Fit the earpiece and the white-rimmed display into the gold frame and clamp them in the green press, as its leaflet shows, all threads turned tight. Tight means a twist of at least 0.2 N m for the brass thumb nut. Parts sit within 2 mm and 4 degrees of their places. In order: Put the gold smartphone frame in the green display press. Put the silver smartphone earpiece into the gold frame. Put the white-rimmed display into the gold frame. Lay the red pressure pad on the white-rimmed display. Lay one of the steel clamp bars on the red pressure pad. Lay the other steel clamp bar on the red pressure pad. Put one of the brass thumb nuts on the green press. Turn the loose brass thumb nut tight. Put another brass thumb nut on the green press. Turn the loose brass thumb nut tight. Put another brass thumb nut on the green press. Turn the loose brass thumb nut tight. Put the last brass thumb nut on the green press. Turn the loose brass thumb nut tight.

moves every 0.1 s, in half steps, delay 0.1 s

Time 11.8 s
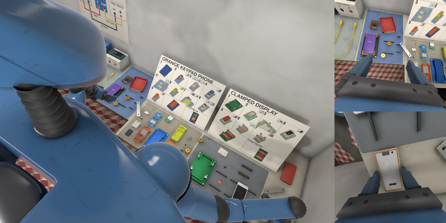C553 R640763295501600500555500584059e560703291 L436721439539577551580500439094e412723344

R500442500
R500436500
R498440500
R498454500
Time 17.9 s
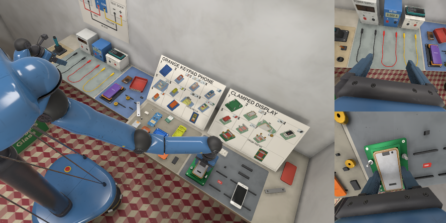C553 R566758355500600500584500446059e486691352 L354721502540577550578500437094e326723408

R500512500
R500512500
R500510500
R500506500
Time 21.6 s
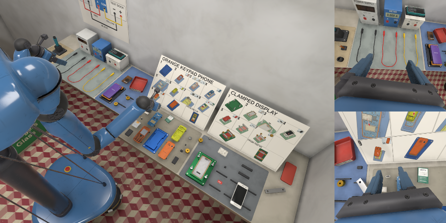C553 R499752449527576559591500458045e428721359 L354721502540577550578500437094e326723408

R493516509
R498508502
hold
hold
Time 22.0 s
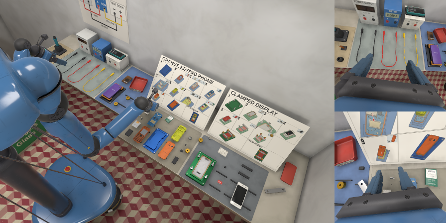C553 R498754451527576560591501459045e427721359 L354721502540577550578500437094e327723408

hold
R500512500500504498490
R500524498500508498483
R500532498500508500500
R500534500500506500500
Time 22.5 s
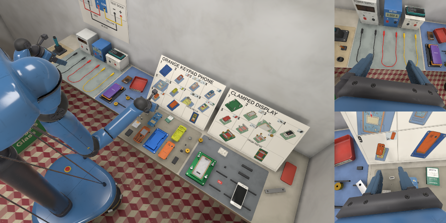C553 R499758451529575559589500455045e426722358 L354721502540577550578500437094e326723408

R498526500
R498514500
hold
hold
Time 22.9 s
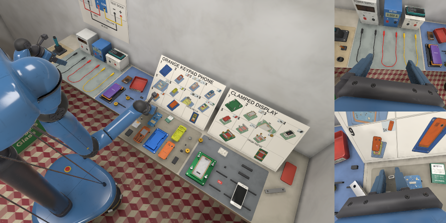C553 R498763451530576558589500454028e426722358 L354721502540577550578500437094e326723408

hold
R502500500500500500485
hold
hold
hold
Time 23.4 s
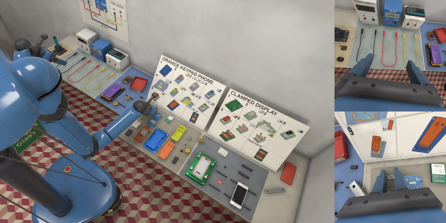C553 R499763451530576558589500454016e426722358 L354721502540577550578500437094e326723408

hold
hold
R498494500500500500496
R498482500
R508464489
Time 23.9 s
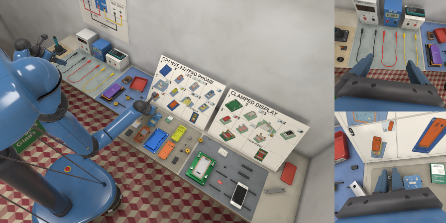C553 R498761451531575558589500454015e426722358 L354721502540577550578500437094e326723408

R528442471
R547438452500502500500
R562450433
R573466423500502500500
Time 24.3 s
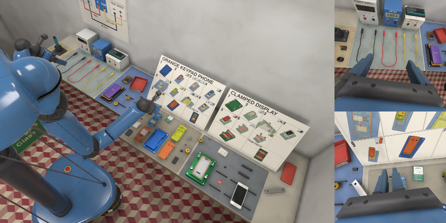C553 R508749440531575558588500453015e428721358 L354721502541577550578500437094e326723408

R576476421500504500500
R576482419
R578484418500502500500
R578488416500504500500
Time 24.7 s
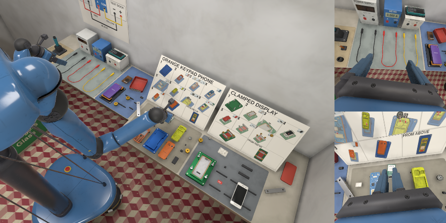C553 R525744422532575558587501451015e436720357 L354721502541577550578500437094e327723408

R578492416
R576496419
R576496419498502500500
R576498417498504500500
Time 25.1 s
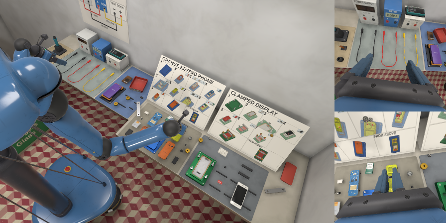C553 R542743403533575557587501450015e447717355 L354721502541577550578500437094e326723408

R578500416
R578502416500504500500
R578504416
R576508419
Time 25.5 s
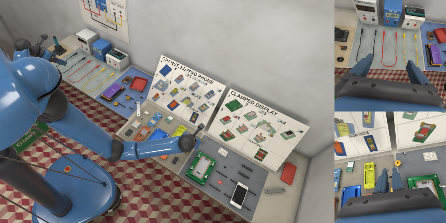C553 R560744384534575557585501448015e461711350 L354721502541577550578500437094e326723408

R571510424498504498500
R558516436
R543524452
R526532471
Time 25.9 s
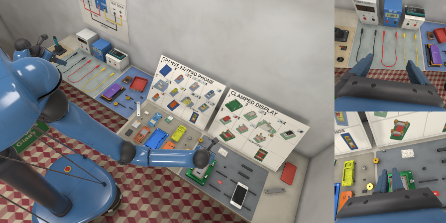C553 R573748370535575556585500447015e473704344 L354721502541577550578500437094e327723408

R510540488500502500500
R500540498
R498528502
R500514502
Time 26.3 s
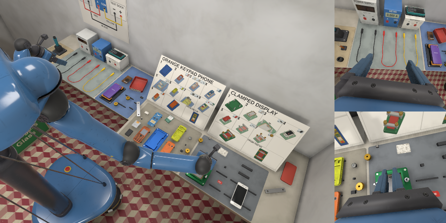C553 R574756369535575556584500446015e474702344 L354721502540577550578500437094e326723408

R500506500
hold
hold
hold
R500502500
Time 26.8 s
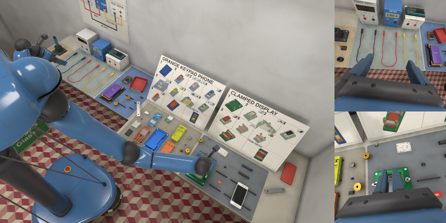C553 R574757369535575555584500446015e474702344 L354721502540577550578500437094e326723408

R500506500
R500508500
R500506500
R500504500
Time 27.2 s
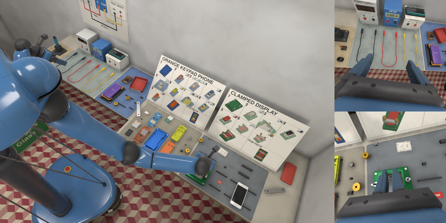C553 R574758369535575556584500446015e475702344 L354721502540577550578500437094e326723408

hold
hold
R498502500
hold
hold
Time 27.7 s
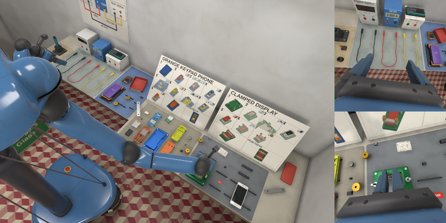C553 R574758369536575555584500446015e475702344 L354721502540577550578500437094e326723408

R498500500500500500510
R498500500500500500509
hold
hold
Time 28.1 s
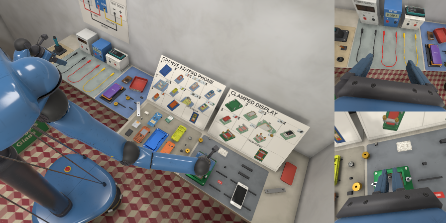C553 R574758369536575555584500446015e474702344 L354721502540577550578500437094e326723408

hold
hold
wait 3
R500496500
R500492500
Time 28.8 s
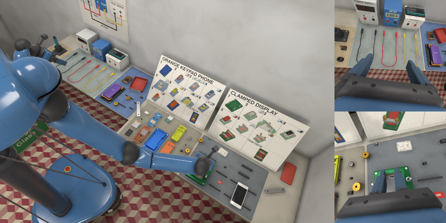C553 R574758369536575555584500446024e474702344 L354721502540577550578500437094e326723408

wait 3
R500500500500500500485
hold
hold
R500498500
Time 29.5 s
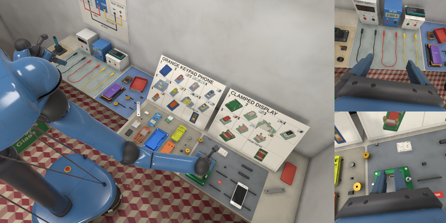C553 R574757369535575555584500446022e474702344 L354721502540577550578500437094e326723408

hold
hold
R500502500
R500504500
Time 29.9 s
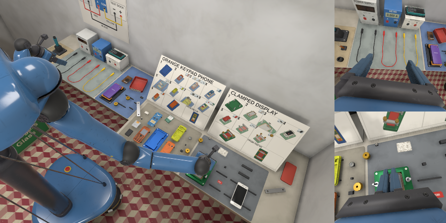C553 R574757369535575555584500446009e474702344 L354721502540577550578500437094e326723408

R500504500
R500504500
R500504500
hold
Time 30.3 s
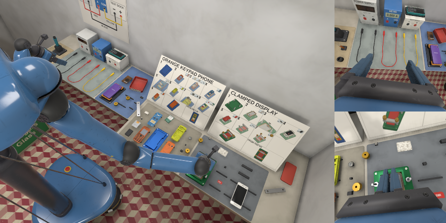C553 R574758369536575556584500446009e474702344 L354721502541577550578500437094e327723408

hold
R500490500
R500472500
R500450500
R498438500
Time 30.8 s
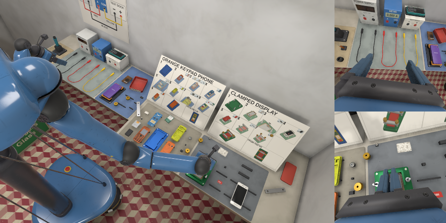C553 R574754369535575555584500446009e474703344 L354721502540577550578500437094e327723408

R498446500
R500464500
R502482500
hold
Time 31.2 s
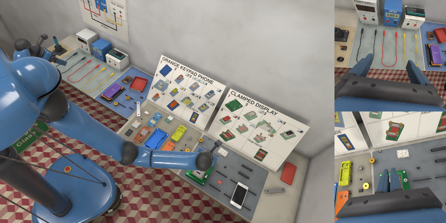C553 R574744369536575555584500446009e474703344 L354721502540577550578500437094e326723408

hold
B500499500
B499495500
B498489500
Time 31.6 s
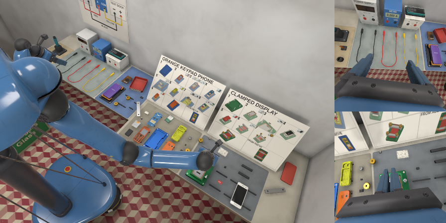C553 R574744369535575555584500446009e474703343 L354721502541577550578500437094e327723407

B497482500
B496477500
B495472500
B494467500
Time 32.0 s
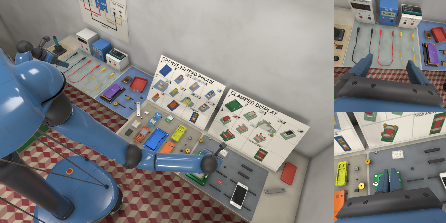C553 R581744363536575555584500446009e482703336 L360721496541577550578500437094e335723401

B493463500
B493460500
B492457500
B492454500
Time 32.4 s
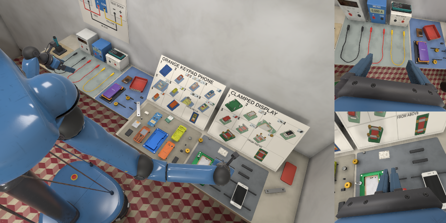C553 R593743351536575555584500446009e495703324 L373721484541577550578500437094e348723388

B491452500
B491451500
B491450500
B491451500
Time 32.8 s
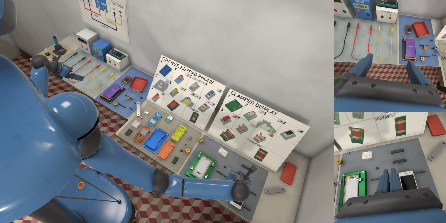C553 R610744336535575555584500446009e511703309 L389721469540577550578500437094e364723373

B491452500
B492454500
B493456500
B493459500
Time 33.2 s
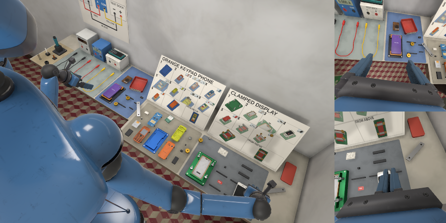C553 R626744321535575556584500446009e527703294 L405721454540577550578500437094e380723359

B493462500
B494466500
B495471500
B495476500
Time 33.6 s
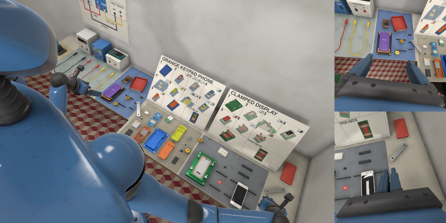C553 R638744310535575556584500446009e539703284 L418721443540577550578500437094e391723348

B496482500
B498488500
B499493499
hold
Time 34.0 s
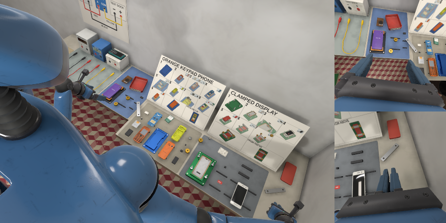C553 R644744305535575556584500446009e543703279 L423721438540577550578500437094e396723344

hold
hold
hold
hold
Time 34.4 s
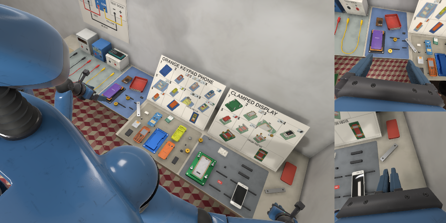C553 R643744304536575555584500446009e543703279 L423721438541577550578500437094e396723344

R489494506500500500514
R470488517500500500540
R441492534500500500540
R415498548500500500540
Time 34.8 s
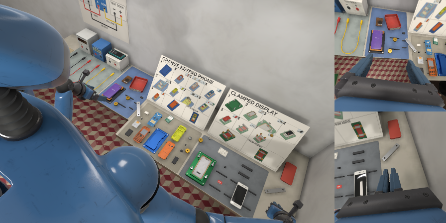C553 R639742307536575555584500446020e536708281 L424721438540577550578500437094e396723344

R403510554500500500540
R407522552
R426534541
R450540528500498502500
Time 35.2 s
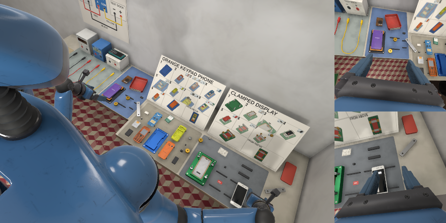C553 R619745318536575555584499446067e517717285 L423721438541577550578500437094e396723344

R472534517
R489522506
R498512500
R500506500
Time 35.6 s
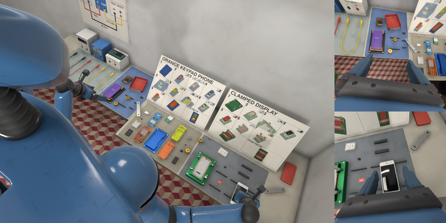C553 R613752321535576555584500446067e514719286 L424721438541577550578500437094e396723344

hold
hold
R493506507500498498500
R488518512500496498500
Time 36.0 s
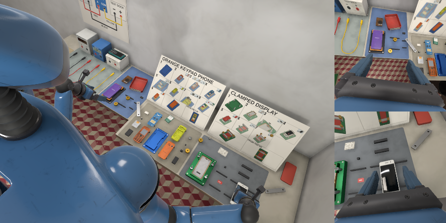C553 R613752322535576555584500446067e513719286 L423721438541577550578500437094e396723344

R489530510500496500500
R495538505
R498528502
R500514500
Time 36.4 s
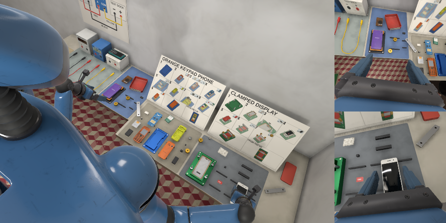C553 R611759323534576556586500448067e512719286 L423721438541577550578500437094e396723344

R500506500
hold
hold
hold
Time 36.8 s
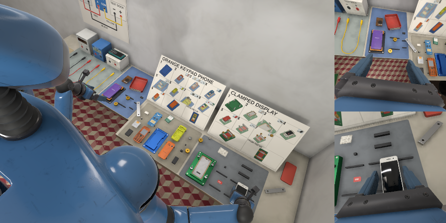C553 R611761324534575556586500448067e512719286 L423721438541577550578500437094e396723344

R500498500502500500482
hold
hold
hold
hold
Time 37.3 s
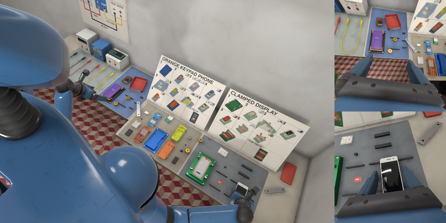C553 R611761324534575557586500448057e512719286 L423721438541577550578500437094e396723344

hold
R500492500
R500480500500500500492
R487458508
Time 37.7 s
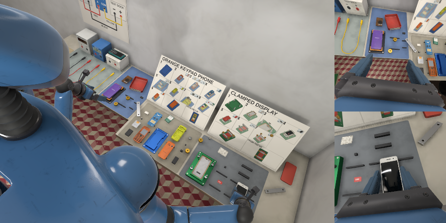C553 R611759324534575557586500448055e512719286 L423721438541577550578500437094e396723344

R468432526
R442430544
R421448560
R408468570500502500500
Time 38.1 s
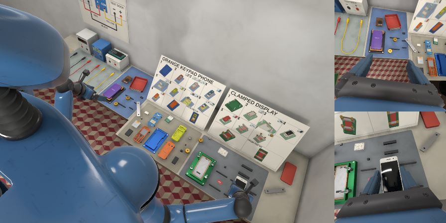C553 R602746331535575556585500448055e503721287 L424721438540577550578500437094e396723344

R404482572
R404494572
R404502570
R411512565500500500500
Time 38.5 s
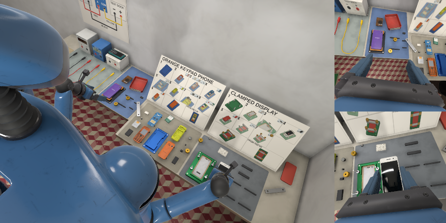C553 R581743347535575555585499447055e488723285 L423721438540577550578500437094e396723344

R428522554
R451534536
R478544516
R494544503
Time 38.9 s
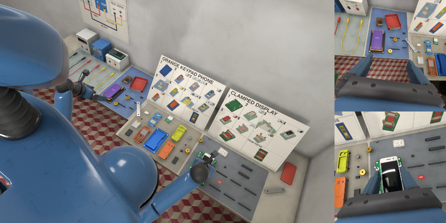C553 R567749357536575555585499447055e481722281 L423721438541577550578500437094e396723344

R500532500
R500520500
R500510500500502500500
hold
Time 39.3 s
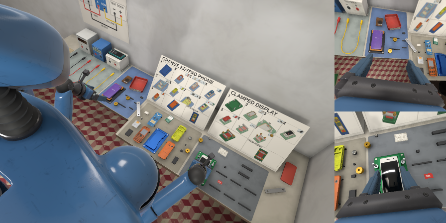C553 R567755357535575555585499447055e480722280 L424721438541577550578500437094e396723344

R500500498
hold
hold
hold
